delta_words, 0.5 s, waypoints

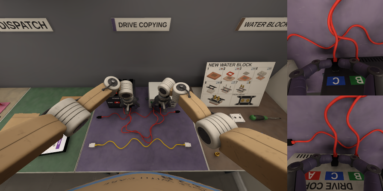R 106 618 414, -2 99 15, -100 -2 -1, 10, tips 0 -14 130, 0 13 130. L -85 618 412, 0 98 21, -100 0 -1, 10, tips 0 13 130, 0 -13 130. Base. Head 0 50. Camera 659, 0 77 64, 100 0 0

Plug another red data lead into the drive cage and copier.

R away 7 tipaway 0 close 10t500524481i500466468 L left 1 away 7 tipaway 0 close 10t500477481i500535469 B500500500
